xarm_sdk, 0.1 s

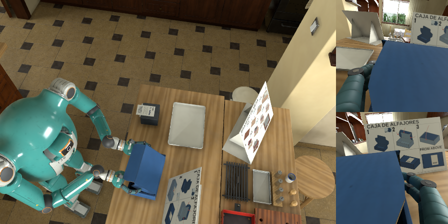R 542 26 895, 96 15 -22, 14 -99 -5, 0, tips 0 4 141, 12 19 146, -12 20 146. L 508 216 898, 95 22 -22, 24 -97 5, 0, tips 0 -3 141, 12 -20 146, -12 -19 145. Base. Camera 792 -367 2356, -17 51 -84, 92 39 5
right.set_servo_cartesian([542.1, 25.7, 895.3, -168.4, -76.9, -3.3])
right.set_gripper_position(0)
right.move_thumb(0.0, 3.8, 141.5)
right.move_index(11.5, 19.4, 145.7)
right.move_middle(-11.5, 19.7, 145.9)
left.set_servo_cartesian([508.4, 216.3, 897.7, 166.2, -76.7, 27.2])
left.set_gripper_position(0)
left.move_thumb(0.0, -3.4, 141.3)
left.move_index(11.5, -19.7, 146.1)
left.move_middle(-11.5, -19.3, 145.5)
base.move(0.0, 0.0, 0.0)

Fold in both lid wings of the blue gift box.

right.set_servo_cartesian([549.7, 10.7, 886.6, -165.1, -79.1, -5.3])
right.move_thumb(0.0, 8.9, 139.1)
right.move_index(11.5, 11.3, 143.2)
right.move_middle(-11.5, 12.2, 143.3)
left.set_servo_cartesian([513.5, 198.6, 891.3, 161.7, -78.9, 32.6])
left.move_thumb(0.0, -8.1, 139.0)
left.move_index(11.5, -10.5, 142.9)
left.move_middle(-11.5, -13.1, 143.4)
base.move(0.0, -0.2, 0.0)
